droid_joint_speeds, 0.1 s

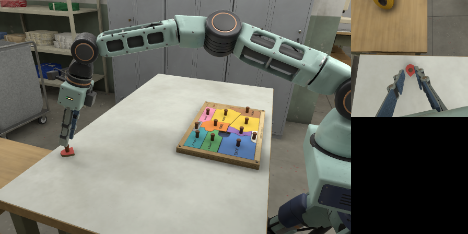R joints 7 69 54 47 -54 62 14, 780 158 917, 31 9 -94, 29 -96 0, 32. Torso joints 336. Base. Camera 249 699 1335, 29 -84 -45, -94 -34 2

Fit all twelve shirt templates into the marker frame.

[-0.02, 0.01, 0.00, -0.02, 0.00, 0.01, 0.00, 0.77, 0.000, 0.000, 0.000, 0.00]
